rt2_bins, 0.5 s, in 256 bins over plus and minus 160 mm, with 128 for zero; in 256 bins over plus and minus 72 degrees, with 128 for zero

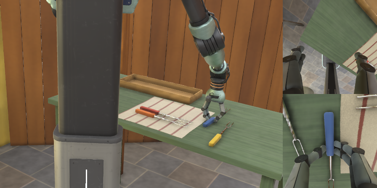R 378 -519 18, 0 0 -100, 59 81 0, 17, tips 0 -17 146, 12 17 147, -12 16 147. L 617 60 240, 0 0 -100, 0 -100 0, 126, tips 0 75 145, 12 -74 147, -12 -74 147. Base. Camera -1130 -110 660, 94 -5 -34, -3 -100 6

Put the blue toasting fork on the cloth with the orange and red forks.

0 129 131 169 128 127 125 255 128 139 122 128 118 124 128 119 124 128 128 128 128 128 128 0 128 128 128 128 128 128 128 128 128 128 128 128
